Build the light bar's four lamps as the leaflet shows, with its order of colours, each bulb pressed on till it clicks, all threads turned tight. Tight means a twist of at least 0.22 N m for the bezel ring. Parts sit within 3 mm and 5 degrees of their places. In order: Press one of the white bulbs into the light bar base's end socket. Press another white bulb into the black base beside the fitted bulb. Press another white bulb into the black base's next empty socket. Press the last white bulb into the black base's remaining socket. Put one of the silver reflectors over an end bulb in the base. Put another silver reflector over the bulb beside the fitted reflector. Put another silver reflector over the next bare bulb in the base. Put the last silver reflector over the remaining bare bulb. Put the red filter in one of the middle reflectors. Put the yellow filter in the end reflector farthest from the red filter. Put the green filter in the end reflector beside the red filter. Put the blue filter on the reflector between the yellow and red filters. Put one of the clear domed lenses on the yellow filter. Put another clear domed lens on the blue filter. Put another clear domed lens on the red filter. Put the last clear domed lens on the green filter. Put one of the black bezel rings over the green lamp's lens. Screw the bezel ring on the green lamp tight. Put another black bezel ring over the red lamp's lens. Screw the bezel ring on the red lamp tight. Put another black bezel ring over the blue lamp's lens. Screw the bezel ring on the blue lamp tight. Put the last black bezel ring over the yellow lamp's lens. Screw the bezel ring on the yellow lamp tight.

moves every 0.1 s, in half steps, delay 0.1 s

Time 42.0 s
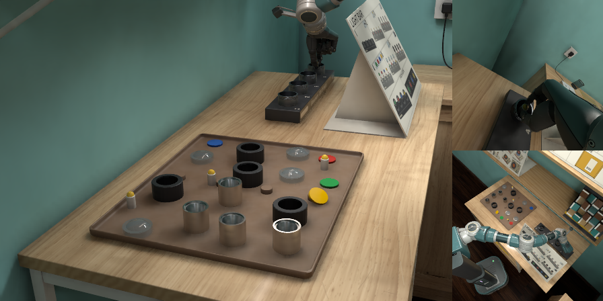C523 R563609667502600509548491587003t515535622i516562624m507544564r490542558l478541552e610529591

Rt500485503i499509502m500500505l501499503
Rt499483503i498510502m500500503r499501503
Rt499482503i498511502m500500502r500500502l500500502
R499498494t499480503i498512502m500500502r500500502l500499502
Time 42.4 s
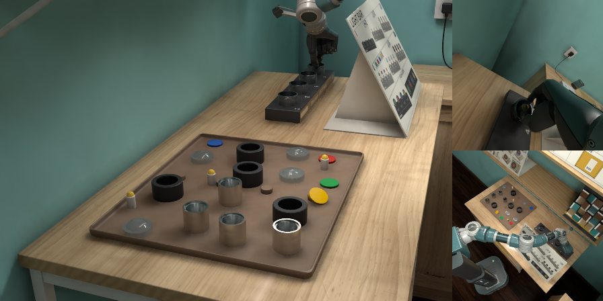C523 R563609667502600509548491587004t516534622i516562624m507544570r490541563l479539556e610529591

R499496494t499478503i498513502m500500502r500499503l500499502
Rt499477503i498515502m500500502r500499501l500500502
R499494494t499476503i498516503m500500502r500499501
R499492494t499474503i498517503
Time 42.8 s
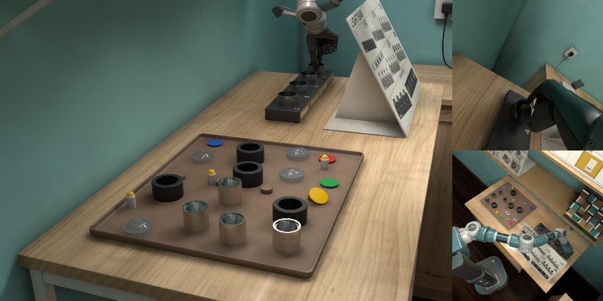C523 R563609667502600509548492587005t516533623i516562624m507543573r490540566l478539559e610529591

Rt499474502i498517502
R497498493t498474502i497518502
Rt498473502
Ri497520502
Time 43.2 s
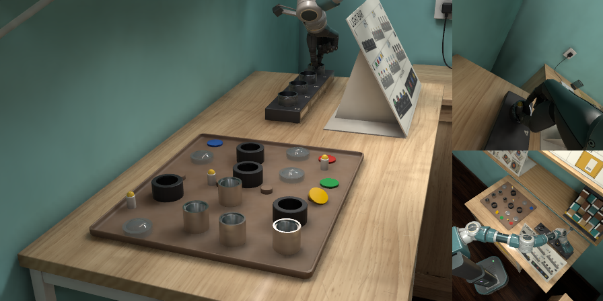C523 R563608668503600509548490587008t515530624i516562624m507544574r490540566l478539559e610529591

R493488499t499497502i499503502
R488466512t499502501i500495502
R483466527t500506500i500495501
R482490538t501510499i501492499m499500501
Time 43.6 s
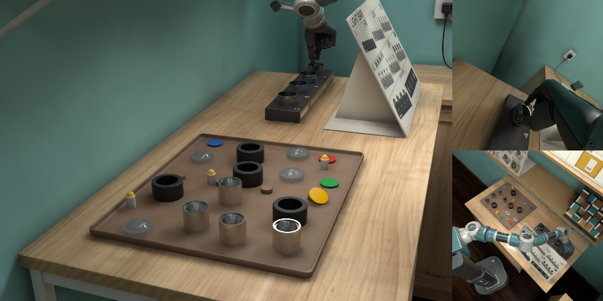C523 R560604671502600509548491587006t514531625i515560626m507544574r490540566l478539559e607529590

R486512532t502516495i503486495m500500499r500501499l501500499
R492518517500500500500t500503500i500498500m500500501r500501500l501500500
R503514501t500507498i501493498m500500499r500500499l500500499
R508504488t501516493i502484493m500500497r500500497l500500498
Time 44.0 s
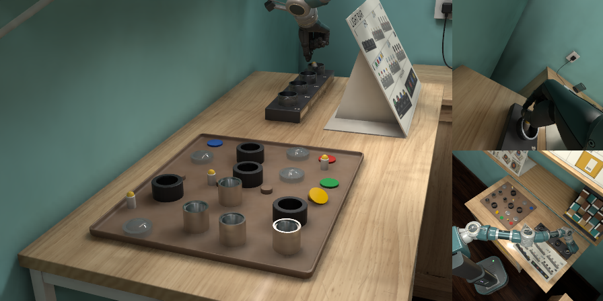C523 R558607676502600508548492588000t515540624i517553625m506544574r490540566l479539559e599537587

R511498480t500498501i500503501m500500501r500500501l500500501
R510496478m500500502r500500501e518502507
R510498478t500495501i499505501r500500502e518500505
R508500477e513498505
